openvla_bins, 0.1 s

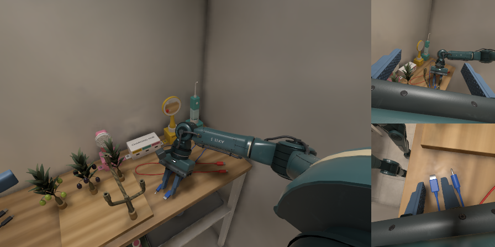R -58 221 621, -30 94 16, -81 -34 47, 29. L -279 52 252, 53 -45 72, 84 36 -40, 110. Base. Head -32 37. Camera 585, 0 -80 -60

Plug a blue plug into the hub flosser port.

128 130 129 128 128 128 67 128 128 128 128 128 128 255 128 128 128 128 128
